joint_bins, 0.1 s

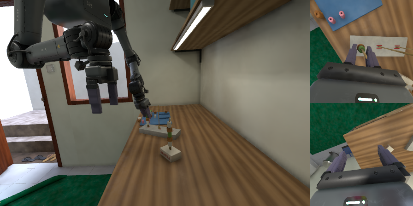R joints -33 -5 9 131 5 -98 -14, 239 -290 298, 0 0 -100, 0 100 0, 94. L joints 9 31 -74 93 -12 -82 -32, 245 168 120, 18 34 -92, 89 -46 0, 29. Torso joints 734. Base. Camera 488 -696 394, -20 96 -21, 98 20 -6

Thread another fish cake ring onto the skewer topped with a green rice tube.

128 128 128 128 128 128 128 255 125 128 132 135 126 123 127 110 128 128 128 128
